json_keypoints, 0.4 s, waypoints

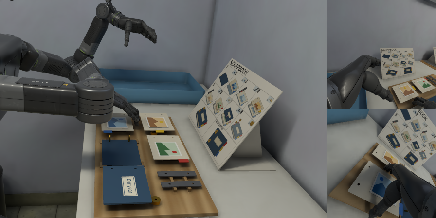R 457 50 29, 2 0 -100, 100 1 2, 96, tips 15 -24 117, 21 117 117, 4 118 118, -13 119 115, -28 116 94. L 548 283 292, 21 -72 -65, -96 -3 -28, 96, tips 15 12 123, 21 -106 124, 4 -106 125, -13 -107 122, -28 -104 102. Base. Camera 405 -1064 521, 18 92 -36, 98 -16 10
{"right": {"points": [454.8, 49.7, 149.1, 399.1, 48.9, 28.0, 515.0, 50.3, 30.2], "thumb": [14.8, -24.4, 116.5], "index": [20.8, 117.4, 117.1], "middle": [4.0, 118.2, 118.4], "ring": [-12.7, 118.5, 114.9], "little": [-28.3, 115.7, 93.7]}, "left": {"points": [522.0, 369.7, 370.4, 491.9, 280.9, 275.6, 603.3, 284.5, 308.0], "thumb": [15.0, 12.0, 123.1], "index": [21.1, -105.6, 124.2], "middle": [4.0, -106.2, 125.3], "ring": [-12.6, -106.9, 121.5], "little": [-28.1, -104.4, 102.2]}, "base": [0.0, 0.0, 0.000]}

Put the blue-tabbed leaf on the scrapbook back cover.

{"right": {"points": [450.2, 48.3, 145.2, 394.5, 47.5, 24.2, 510.5, 48.8, 26.3], "thumb": [14.8, -18.4, 119.5], "index": [20.8, 110.0, 121.7], "middle": [4.1, 110.9, 122.9], "ring": [-12.7, 111.4, 119.4], "little": [-28.2, 108.7, 99.2]}, "left": {"points": [521.9, 369.4, 370.6, 491.8, 280.7, 275.7, 603.2, 284.3, 308.0]}, "base": [0.1, 0.0, 0.000]}
